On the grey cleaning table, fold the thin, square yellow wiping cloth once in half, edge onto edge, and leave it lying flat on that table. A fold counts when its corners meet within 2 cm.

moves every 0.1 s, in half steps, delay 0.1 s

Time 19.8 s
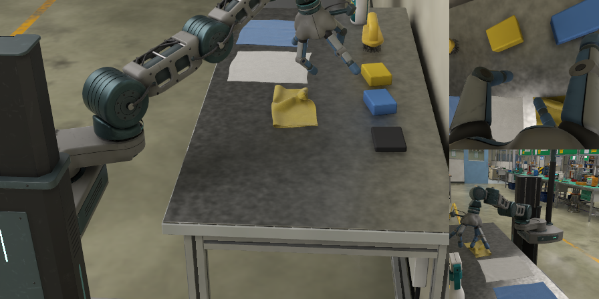C529 R556690701527595517418532452060t500460657i624500638m500540658r376500638e482656662

R448518466490530518500t500504499i499500501m500493498r501500501
R452524468491532521500t500504500i500500499m500496500r500500499
R459530472493532521500t500503499i499500500m500493499r501500500
R471536481493532521500t500506498i497500503m500490497r503500503
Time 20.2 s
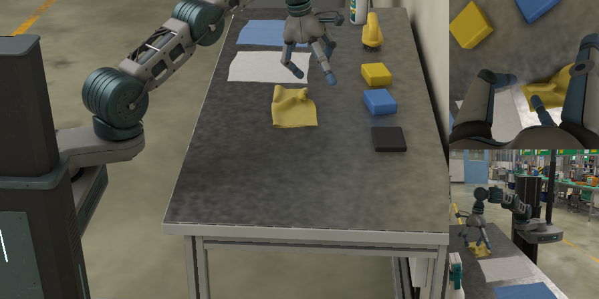C529 R546693694517598506406518471044t500468657i623500639m500531657r377500639e478646662

R482534490495530521500t500499500i501500500m500501500r499500500
R491522496497518514500t500502500i500500501m500497499r500500501
Rt500504499i495500504m500494498r505500504
Rt500506498i493500506m500491497r507500506
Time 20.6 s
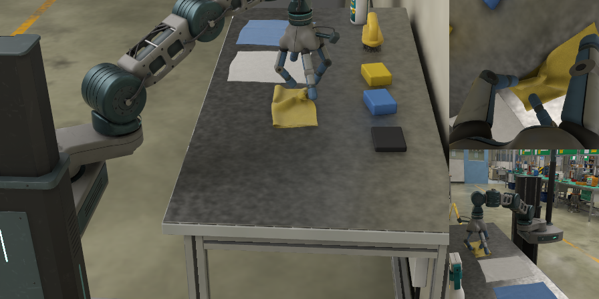C529 R542700691504600500401504490037t500471656i623500639m500527656r377500639e478645664

R502500500500500500500t500498501i502500498m500504502r498500498
hold
R500500500
R498500500
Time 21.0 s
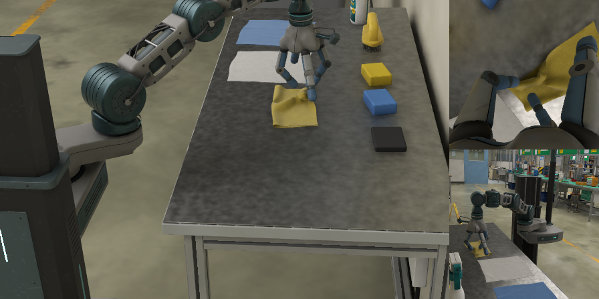C529 R542700691504600500401504490034t500472656i622500640m500525656r378500640e478645664

R498512500
R496524501m500501500
R498526502
R502518500
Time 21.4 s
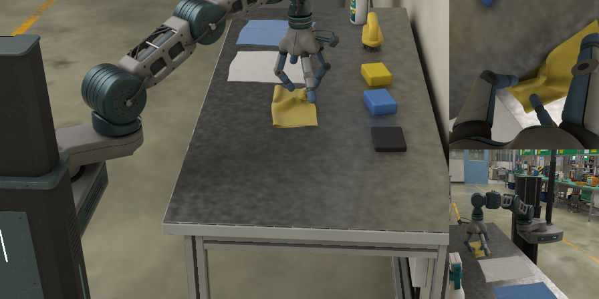C529 R541703691504600500401504490039t500471657i624500638m500529657r376500638e479647665

R512510501
R520504503
R516500504
R506498501
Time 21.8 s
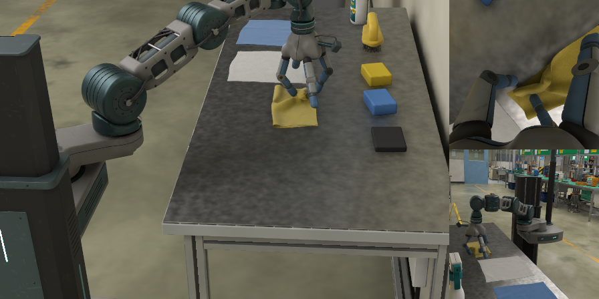C529 R543705692504600500401504490040t500471657i624500638m500529657r376500638e480650665

hold
Rt500505500m500494500
Rt500511500m500488500
Rt500511500m500488500
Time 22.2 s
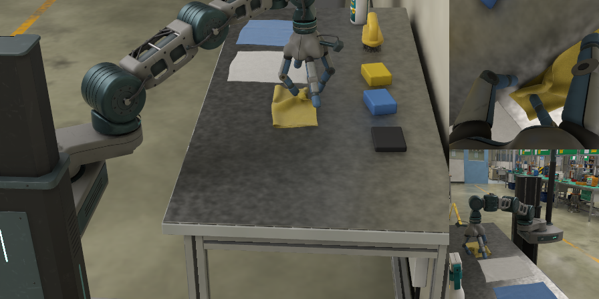C529 R544705692504600500401504490038t500471657i624500638m500529657r376500638e480650665

Rt500501500m500497499
Rt500504498i496500503m500492497r504500503
Rt500501500i500500501m500498500r500500501
Rt500505499i498500502m500493498r502500502
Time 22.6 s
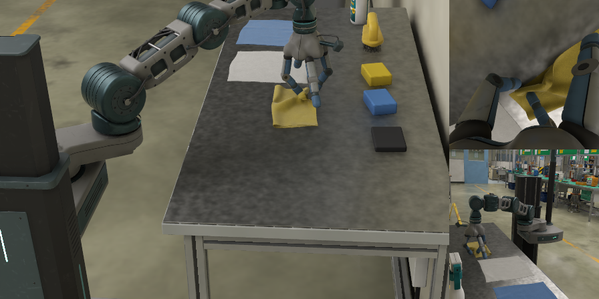C529 R544705692504600500401504490021t500479657i624500638m500519657r376500638e480650665

Rt500506498i495500504m500492497r505500504
Rt500502501i501500499m500501501r499500499
Rt500499500i501500499m500500501r499500499
Rt500500502i504500496m500501503r496500496
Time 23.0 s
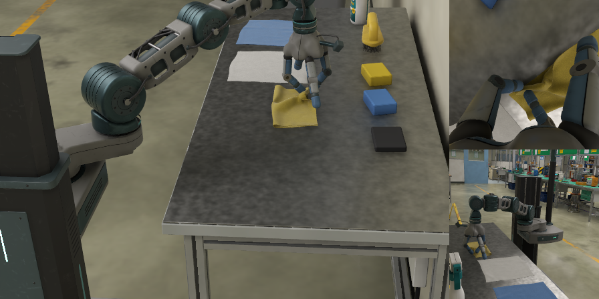C529 R544705692504600500401504490007t500485655i620500642m500512655r380500642e480650665

Rt500503501m500498502
Rt500503501m500497501
Rt500505500m500495500
Rt500505500m500494500
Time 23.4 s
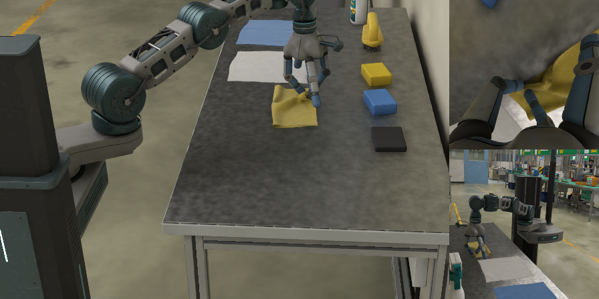C529 R544705692504600500401504490007t500486658i624500638m500512658r376500638e480650665

Rt500505500
Rt500505500m500495500
Rt500506499m500493499
Rt500507499
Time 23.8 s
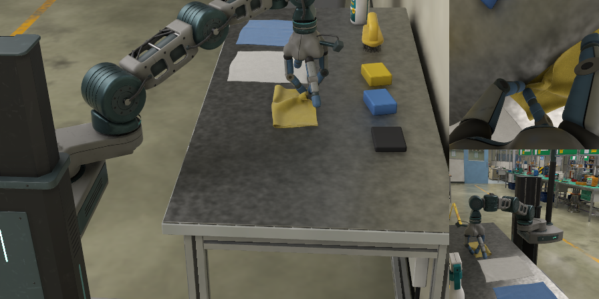C529 R544705692504600500401504490000t500490659i624500638m500509659r376500638e480650665

Rt500506497m500493496
Rt500510495i499500502m500487493r501500502
Rt500514493i496500504m500481490r504500504
R500498500500498500500i493500506m500481490r507500506
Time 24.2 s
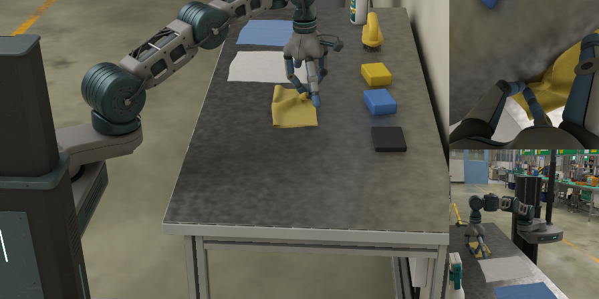C529 R544705692504600500401504490000t500490659i624500638m500509660r376500638e480650665

R495490503500490500500
R490482506500482500500i493500505r507500505
R486480509500476500500i493500505r507500505
R482484508500472500500i493500505r507500505
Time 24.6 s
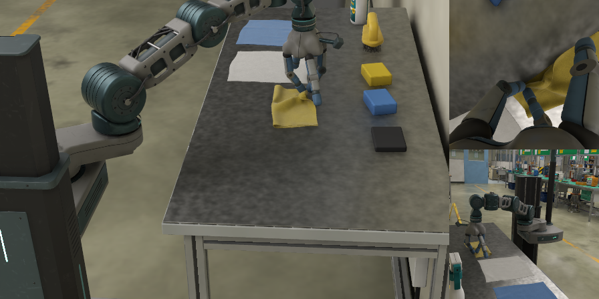C529 R543703692504600501401504483000t500490660i617500644m500509660r383500644e480648665

R477492509500472500500i493500505r507500505
R477498509500474500500i493500505r507500505
R487502505500484500500i493500504r507500504
Ri493500504r507500504
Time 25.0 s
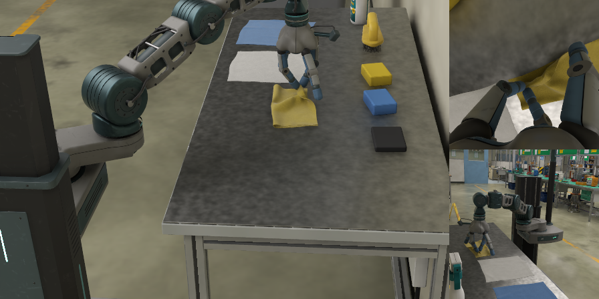C529 R539701694504600502407504464000t500491660i609500649m500509660r391500649e478647665

Ri492500504r508500504
Ri493500504r507500504
Ri494500503r506500503
R506506499500504500500
